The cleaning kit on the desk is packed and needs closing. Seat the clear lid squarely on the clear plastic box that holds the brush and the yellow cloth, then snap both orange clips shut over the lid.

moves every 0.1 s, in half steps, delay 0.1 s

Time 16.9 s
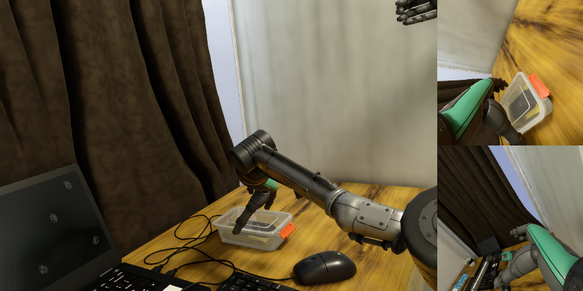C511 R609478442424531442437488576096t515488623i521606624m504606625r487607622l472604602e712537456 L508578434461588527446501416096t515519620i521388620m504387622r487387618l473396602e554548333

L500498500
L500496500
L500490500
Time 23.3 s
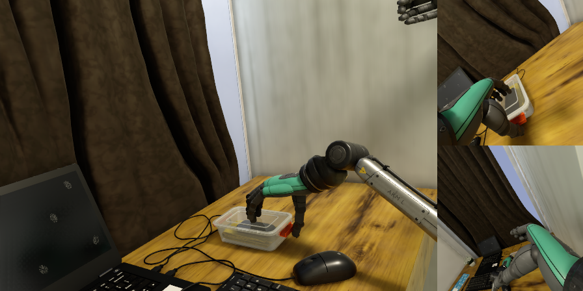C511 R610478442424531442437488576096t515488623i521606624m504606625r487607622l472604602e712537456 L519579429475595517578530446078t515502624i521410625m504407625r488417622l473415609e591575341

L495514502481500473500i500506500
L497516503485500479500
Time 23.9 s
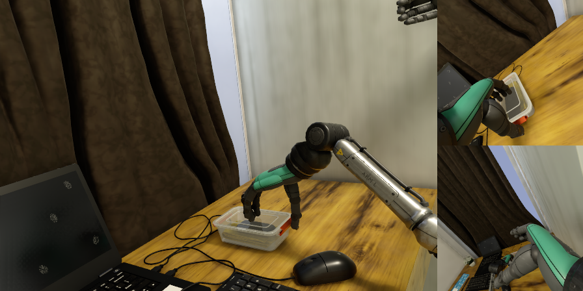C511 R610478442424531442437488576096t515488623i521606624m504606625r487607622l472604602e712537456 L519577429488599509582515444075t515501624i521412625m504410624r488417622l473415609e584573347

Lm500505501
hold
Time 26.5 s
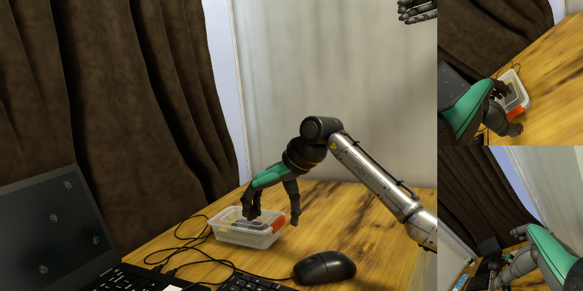C511 R610478442424531442437488576096t515488623i521606624m504606625r487607622l472604602e712537456 L519577429494600505582508443077t515499624i521407626m504407624r488408622l472407608e581572350

L503486497i500495500m500488501
L497468503494500493500i500503500
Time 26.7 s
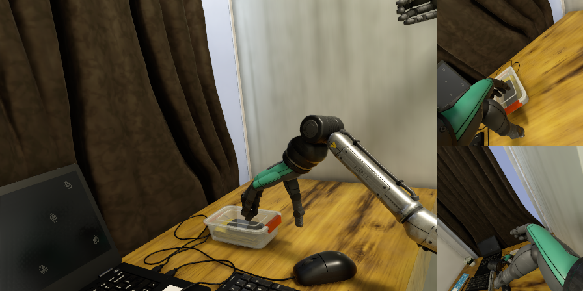C511 R610478442424531442437488576096t515488623i521606624m504606625r487607622l472604602e712537456 L520577428494600504582507443089t515504624i521399625m504399624r488403622l472403606e581572350

L477462519492500488500i500506501m500502501r500499500
L457470534487500479500m500508500
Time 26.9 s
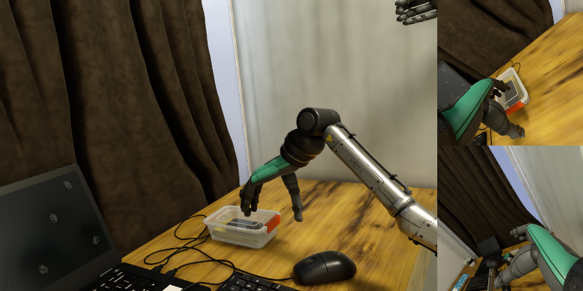C511 R609478442424531442437488576096t515488623i521606624m504606625r487607622l472604602e712537456 L519573428497600502582503443092t515504624i521401625m504394625r488403622l473405607e579571352

L439482548483502473500i500501500m500508500
L432490554479502472500
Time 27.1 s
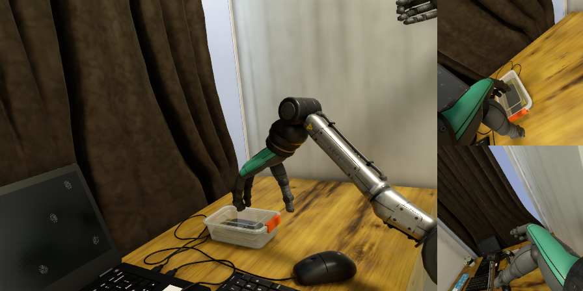C511 R609478442424531442437488576096t515488623i521606624m504606625r487607622l472604602e712536456 L515570432505600497582494443088t515504624i521402625m504399625r488402622l473405607e573568358

L431496556479500472500m500502500
L434496553481500473500
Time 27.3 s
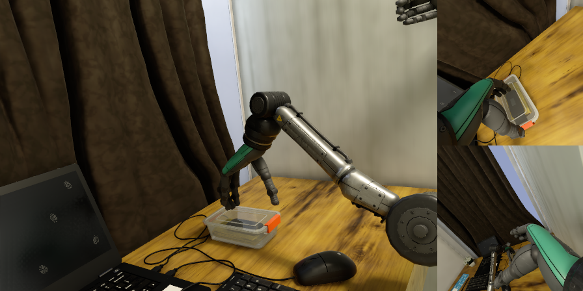C511 R609478442424531442437488577096t515488623i521606624m504606625r487607622l472604602e712536456 L508569437516598489580481444087t515504624i521403625m504402625r488402622l473405607e566561368

L444496546483500478500
L455498535487500484500
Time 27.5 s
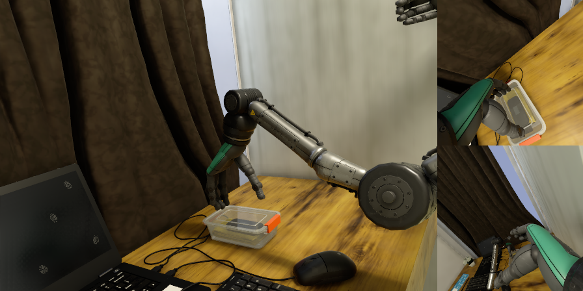C511 R609478442424531442437488577096t515488623i521606624m504606625r487607622l472604602e712536456 L502569442526595482578469446086t515504624i521403625m504402625r487402622l473405607e560551377

L474502521
L490508509499500497500
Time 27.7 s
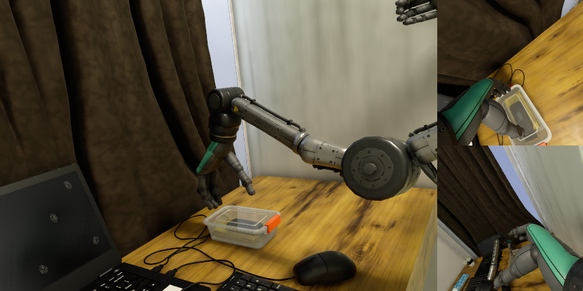C511 R609478442424531442437488577096t515488623i521606624m504606625r487607622l472604602e712536456 L498569444530593479576463447086t515504624i521403625m504402625r487402622l473405607e557542383

L499510502
L500508500
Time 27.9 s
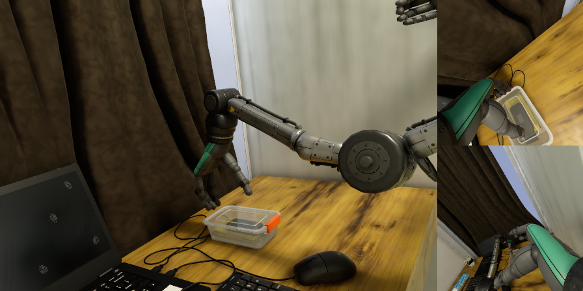C511 R609478442424531442437488576096t515488623i521606624m504606625r487607622l472604602e712537456 L497569445532592478576462447086t515504624i521403625m504402625r487402622l473405607e556540385

hold
hold
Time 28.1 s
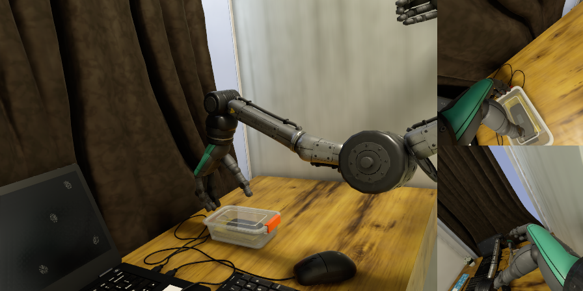C511 R609478442424531442437488576096t515488623i521606624m504606625r487607622l472604602e712537456 L497570445531592478576462447086t515504624i521403625m504402625r487402622l473405607e556540385

hold
L489514506
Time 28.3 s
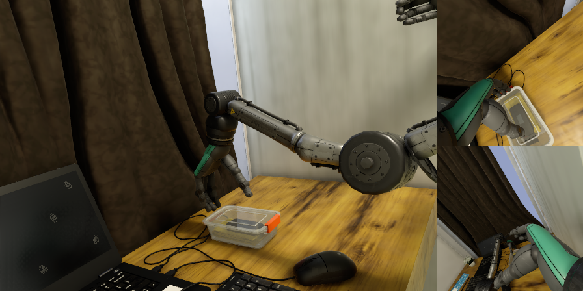C511 R609478442424531442437488576096t515488623i521606624m504606625r487607622l472604602e712537456 L497570445531593479576462447086t515504624i521403625m504402625r487402622l473405607e556541385

L477528512
L472538514
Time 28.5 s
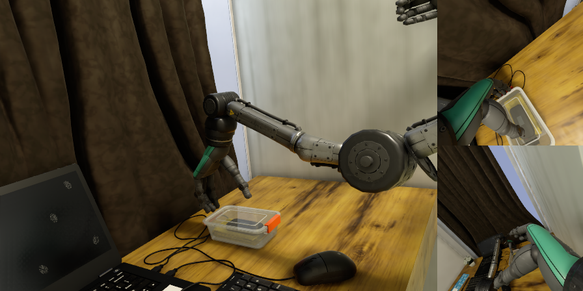C511 R609478442424531442437488576096t515488623i521606624m504606625r487607622l472604602e712537456 L496571446531593479576462447086t515504624i521403625m504403625r487402622l473405607e556540385

L476548511m500496501
L490544504498498499500t500499500
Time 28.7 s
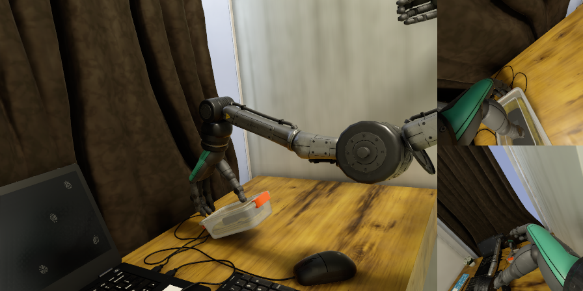C511 R610478442424531442437488576096t515488623i521606624m504606625r487607622l472604602e712537456 L493575448531593479576462447086t515505624i521403625m504404625r487402622l473405607e555537387

L502528496
L507520494m500501500
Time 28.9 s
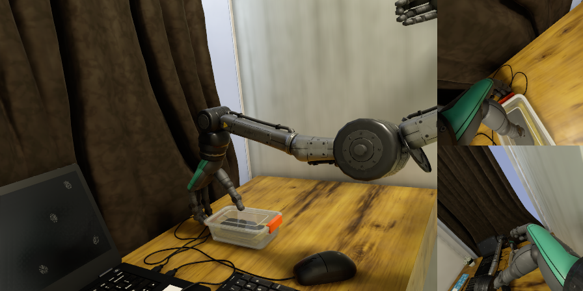C511 R609478442424531442437488577096t515488623i521606624m504606625r487607622l472604602e712537456 L492579448532592478576462448087t515504624i521403625m504402625r487402622l473405607e555536388

L504516495m500501500
L500510500
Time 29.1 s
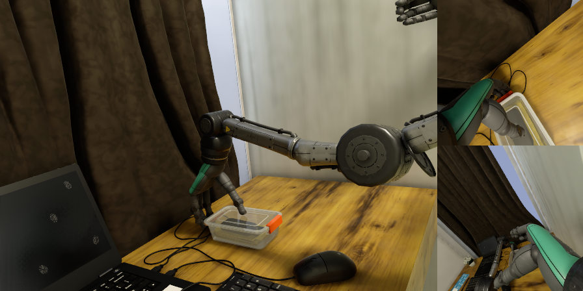C511 R609478442424531442437488576096t515488623i521606624m504606625r487607622l472604602e712537456 L492581447531593479577462448086t515504624i521403625m504402625r487402622l473405607e556538387

L500508500
hold
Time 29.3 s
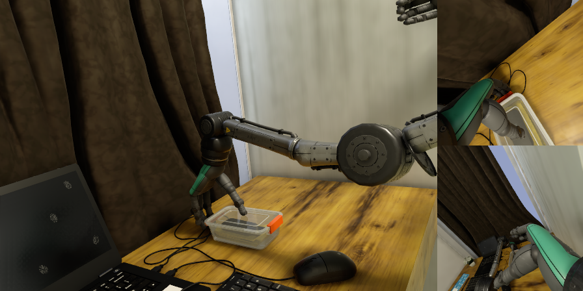C511 R609478442424531442437488576096t515488623i521606624m504606625r487607622l472604602e712537456 L492581447531592479576462448088t515506624i521403625m504403625r487402622l473405607e556538387

Lt501497501
Lt501496501
L503508499500500500500t501491501i500506500m500505500r500505500l499506502
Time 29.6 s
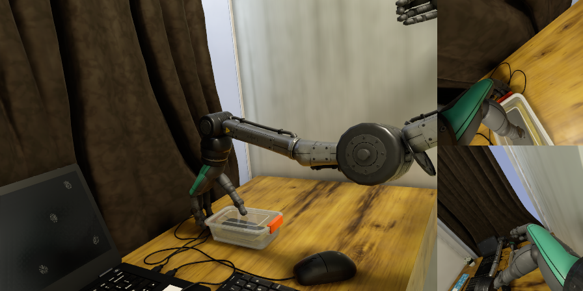C511 R609478442424531442437488576096t515488623i521606624m504606625r487607622l472604602e712537456 L492581447532592479576462448088t515506624i521403625m504403625r487402622l473405607e556538387

L503514499499500497500t500486501i500512500m500511500r500510500
L503514499t500486501i500511500m500511500r500511500l499505501
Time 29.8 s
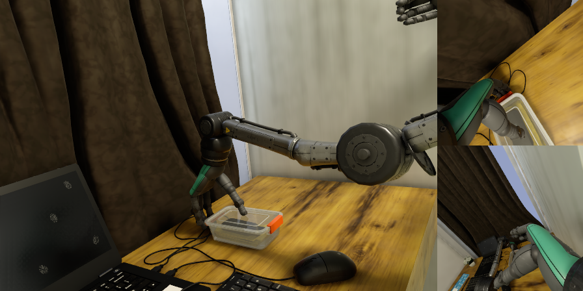C511 R609478442424531442437488576096t515488623i521606624m504606625r487607622l472604602e712537456 L493581447532592478576461448084t514505624i521407625m504406625r488405622l473411609e556538387

Lt501491501i500501500m500500499r500505500l500498499
L501512498502500505500t501486501i500501500m500499499r500503500l500496499
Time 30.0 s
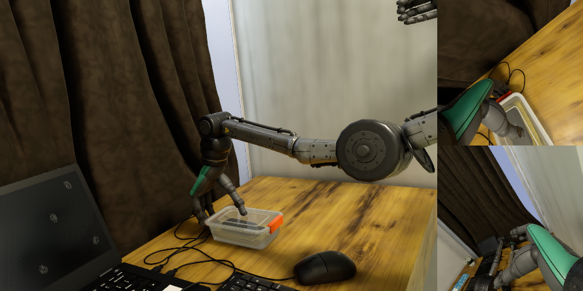C511 R610478442424531442437488576096t515488623i521606624m504606625r487607622l472604602e712537456 L493582447533592478576460448075t514504624i521414625m504413625r488413622l473414610e556537388

L502512496t501485501i500502500m500499500
L503508497507500509500
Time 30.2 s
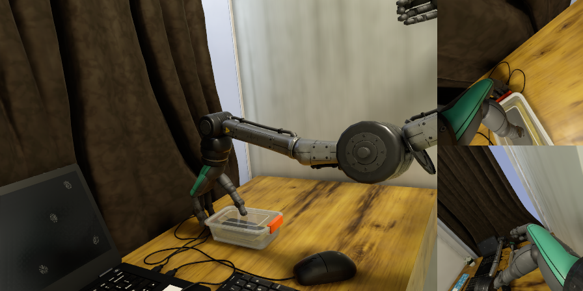C511 R610478442424531442437488576096t515488623i521606624m504606625r487607622l472604602e712537456 L493581447532592478576461448076t514503624i521413625m504411625r488414622l473412610e556537387

L501506498511500515500
L501504498515500521500m500501500r500501500
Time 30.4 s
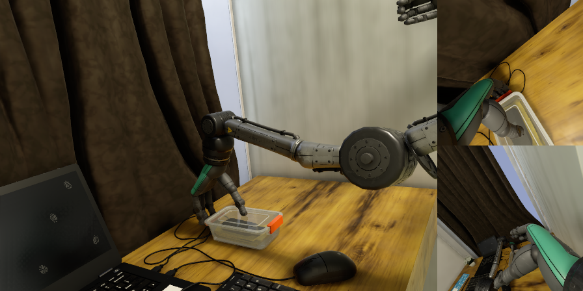C511 R610478442424531442437488576096t515488623i521606624m504606625r487607622l472604602e712537456 L493581447530593480577464447074t514502624i521413625m504411625r487412622l473410609e556539386

L502502496516500524500r500501500
L504502495516500524500r500501500
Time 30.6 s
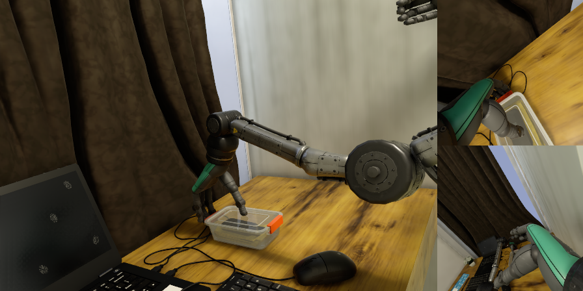C511 R610478442424531442437488576096t515488623i521606624m504606625r487607622l472604602e712537456 L493580447524596484579472446075t514502624i521413625m504412625r487412622l473410609e557544383

L505504493514500523500
L504506495512500518500
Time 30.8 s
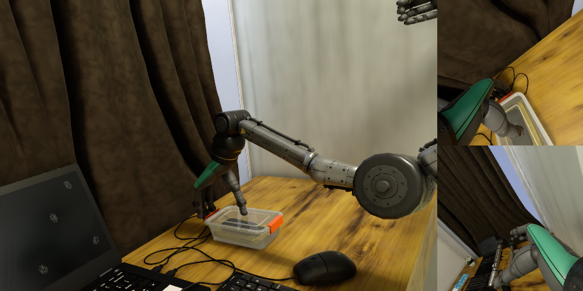C511 R610478442424531442437488576096t515488623i521606624m504606625r487607622l472604602e712537456 L493578447516598489581480445073t514501624i521413625m504412625r487412622l473410609e559549379

Lt501487501i500502500m500501500
Li500502500
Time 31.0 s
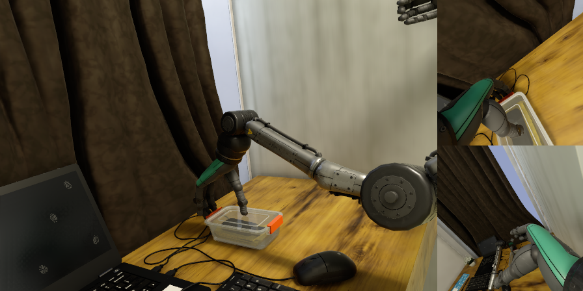C511 R610478442424531442437488576096t515488623i521606624m504606625r487607622l472604602e712537456 L494577447511599492582486444071t515500624i521415625m504412625r487413622l473410609e560552376

Lm500501500
Lm500501500
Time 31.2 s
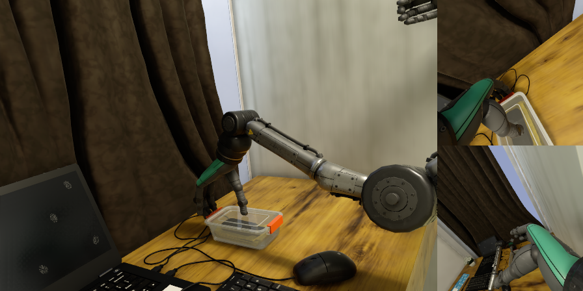C511 R610478442424531442437488576096t515488623i521606624m504606625r487607622l472604602e712537456 L494577447511599493582486444070t515500624i521415625m504413625r487413622l473410609e560552376

Lt500487501
hold
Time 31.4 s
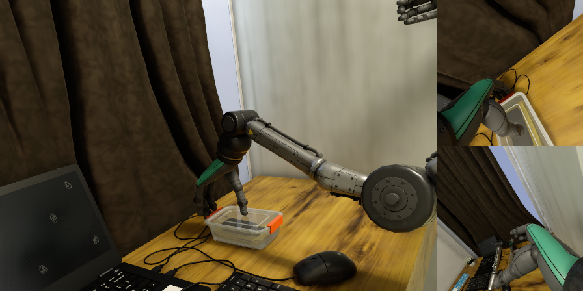C511 R610478442424531442437488576096t515488623i521606624m504606625r487607622l472604602e712537456 L494577447512599493582486444070t515500624i521416625m504413625r487413622l473410609e560552376

L500520500502500505500t501481500i500505500m500502500r500501500
L501524498505500509500t501472499i500510500m500505500r500503500
L501524498505500509500t502468497i500511499m500505499
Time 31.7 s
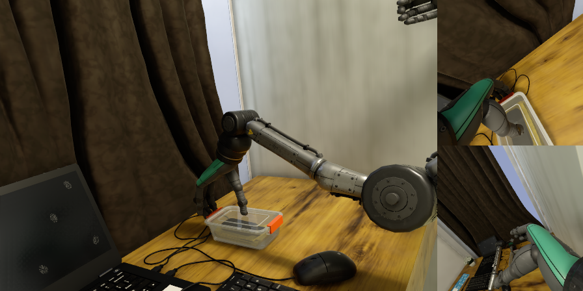C511 R610478442424531442437488576096t515488623i521606624m504606625r487607622l472604602e712537456 L494577447511599493582487444069t515499624i521416625m504414625r487413622l473410609e561552376

L501526498505500509500t502468497i499512499m500505499r500503500l500501500
L500526500505500509500i499512499r500503500
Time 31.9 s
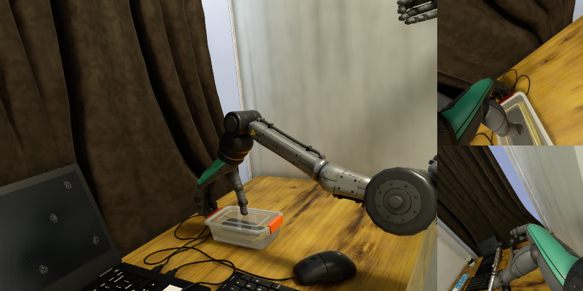C511 R610478442424531442437488576096t515488623i521606624m504606625r487607622l472604602e712537456 L494577446510599494582489444068t515499624i521416626m504415625r488414622l473410609e561553375

L500524500506502511500t501470498
L500524500507500514500t501472498i500511499l500501500
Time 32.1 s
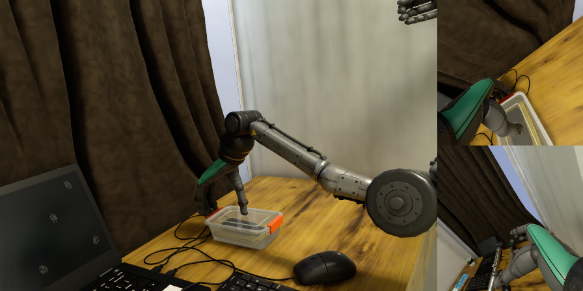C511 R610478442424531442437488576096t515488623i521606624m504606625r487607622l472604602e712537456 L494577446509599495582489444067t515498624i521416626m504415625r487415622l473411609e561554374

L501524498507500514500t501473498i500510499m500504499
Lt501474498l500501500
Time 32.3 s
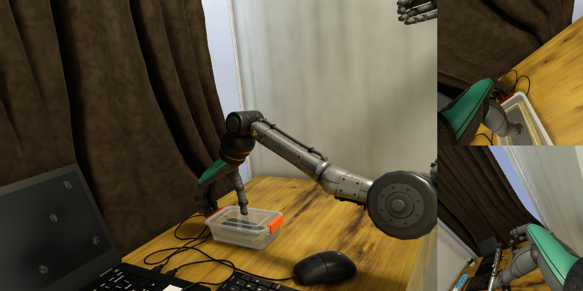C511 R610478442424531442437488576096t515488623i521606624m504606625r487607622l472604602e712537456 L494577446508600495582491444067t515498624i521416626m504416625r487415622l473412609e561554374

Lt501476499l500501500
L497526501t501478499i500509499
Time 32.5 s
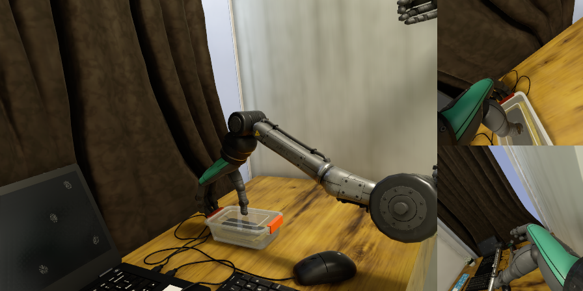C511 R610478442424531442437488576096t515488623i521606624m504606625r487607622l472604602e712537456 L494577446507600496582492444066t515497624i521416626m504416625r487416622l473412609e562555373

Lt501479500i500508500m500503500
Lt501480500l499501500
L497526501505500509500i500507500
hold
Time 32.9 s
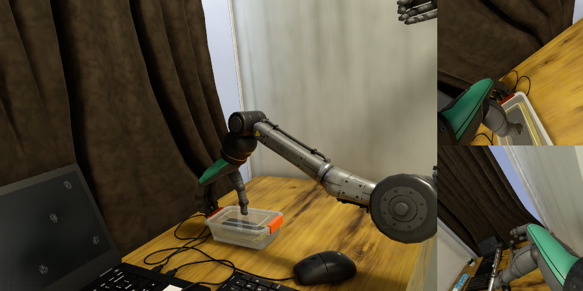C511 R610478442424531442437488576096t515488623i521606624m504606625r487607622l472604602e712537456 L494576446506600497582493444066t515498624i521417626m504416625r487416622l473414609e562555373

hold
L497522501t501484500i499504499m500501499r500500499l500499500
L497518501t500491501i500498500m500498500r500497500l501499500
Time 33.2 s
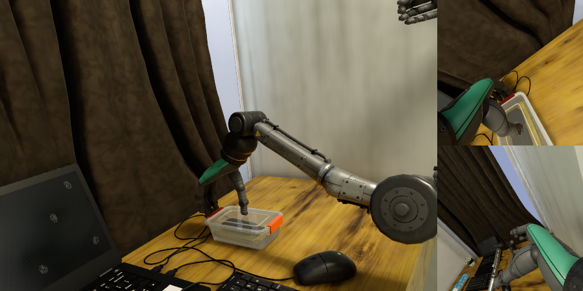C511 R610478442424531442437488576096t515488623i521606624m504606625r487607622l472604602e712537456 L494576446506600497582494444066t515498624i521417626m504416625r487416622l472414609e562555373

L497512503t500496501i500495500m500496500r500495500l501498500
L495508502503500508500
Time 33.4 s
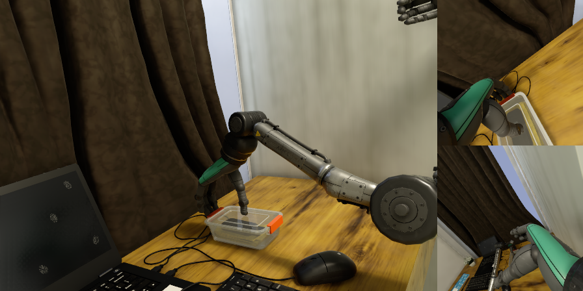C511 R610478442424531442437488576096t515488623i521606624m504606625r487607622l472604602e712537456 L494576446505600497582494444068t515498624i521416626m504415625r487414622l473413609e562555373

L495502502
L497492501t500493500
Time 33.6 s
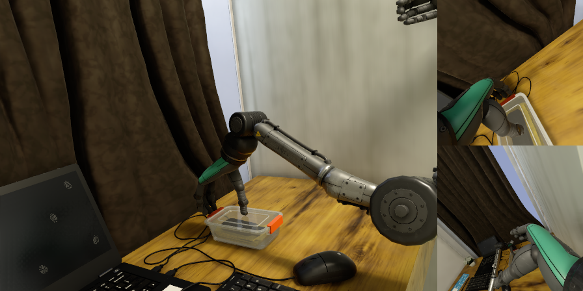C511 R609478442424531442437488576096t515488623i521606624m504606625r487607622l472604602e712537456 L494576447504600498583495444072t515500624i521412626m504412625r487411622l473412609e562556372

L497472501t500492500
L503454497503500503500t500496500
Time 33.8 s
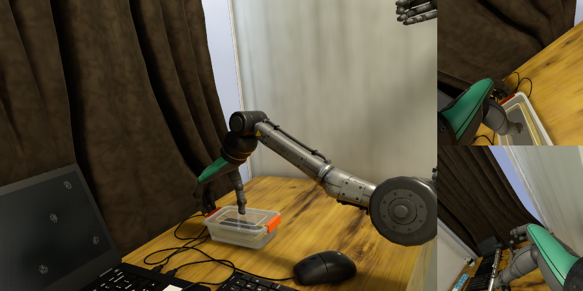C511 R609478442424531442437488576096t515488623i521606624m504606625r487607622l472604602e712537456 L493575447503600498583496444067t515495624i521412626m504412625r487411622l473412609e562556372

L517440485505500509500t500501500
L534442471510500513500
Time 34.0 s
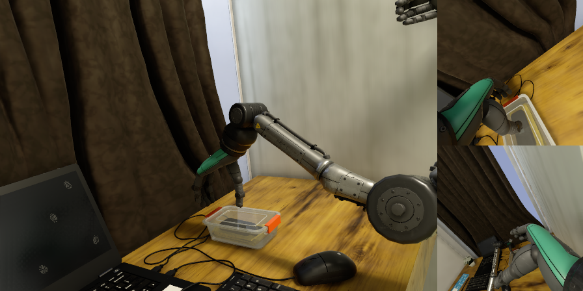C511 R609478442424531442437488576096t515488623i521606624m504606625r487607622l472604602e712536456 L494570446502600499583498444065t515492624i521412626m504412625r487411622l473412609e561555373

L548448457512500518500
L556456450516500520500
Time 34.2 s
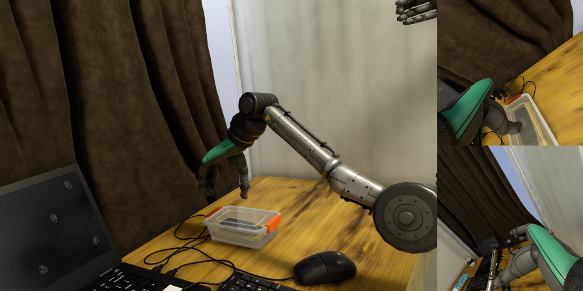C511 R609478442424531442437488576096t515488623i521606624m504606625r487607622l472604602e712536456 L496565444498600501583503444066t515494624i521412626m504412625r487411622l473412609e562557369

L553462451514500519500
L543470460511500515500
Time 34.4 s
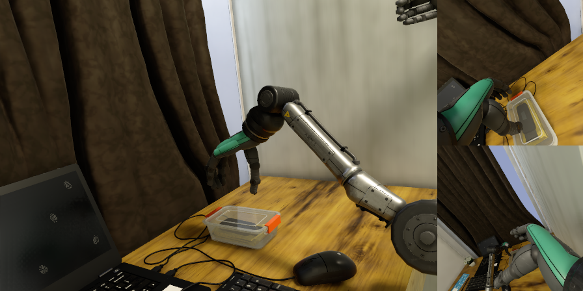C511 R609478442424531442437488576096t515488623i521606624m504606625r487607622l472604602e712536456 L503560439489599508582514444067t515494624i521412626m504412625r487411622l473412609e565561363

L525482476505500509500
hold
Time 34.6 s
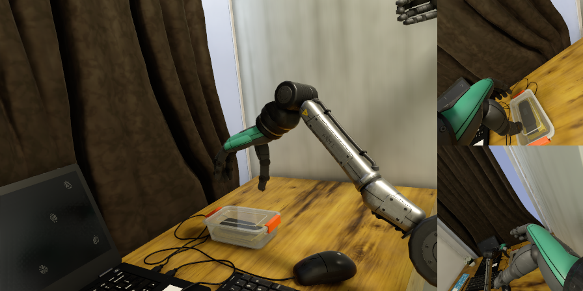C511 R609478442424531442437488576096t515488623i521606624m504606625r487607622l472604602e712536456 L507557435483598512581520445067t515494624i521412626m504412625r487411622l473412609e569565358

hold
hold
